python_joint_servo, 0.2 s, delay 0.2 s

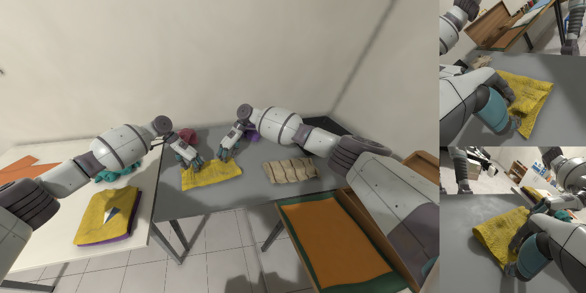R joints 91 37 -73 71 110 -83 -88, 754 -160 829, -2 3 -100, -45 89 4, 32, tips 21 31 154, 31 84 155, 6 83 154. L joints 89 32 -72 80 105 -78 -78, 714 49 829, -1 -4 -100, 47 88 -4, 35, tips 21 -31 153, 30 -86 155, 6 -86 154. Torso joints 451. Base. Head -10 42. Camera 213 -14 1414, 73 -13 -67, -17 -98 0
right.servo_j([1.597, 0.640, -1.277, 1.245, 1.927, -1.442, -1.538])
right.gripper.move(0.032)
right.move_thumb(0.021, 0.031, 0.154)
right.move_index(0.031, 0.084, 0.155)
right.move_middle(0.006, 0.083, 0.154)
left.servo_j([1.559, 0.558, -1.265, 1.394, 1.840, -1.360, -1.362])
left.gripper.move(0.035)
left.move_thumb(0.021, -0.031, 0.153)
left.move_index(0.030, -0.086, 0.155)
left.move_middle(0.006, -0.086, 0.154)
torso.move(0.451)
base.move(0.000, 0.000, 0.000)
head.move(-0.175, 0.734)

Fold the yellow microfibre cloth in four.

right.servo_j([1.598, 0.639, -1.275, 1.229, 1.928, -1.451, -1.551])
right.gripper.move(0.036)
right.move_thumb(0.021, 0.030, 0.153)
right.move_index(0.030, 0.086, 0.155)
right.move_middle(0.006, 0.086, 0.155)
left.servo_j([1.567, 0.563, -1.275, 1.385, 1.851, -1.359, -1.374])
left.gripper.move(0.036)
left.move_thumb(0.021, -0.030, 0.153)
left.move_middle(0.006, -0.086, 0.155)
head.move(-0.176, 0.735)
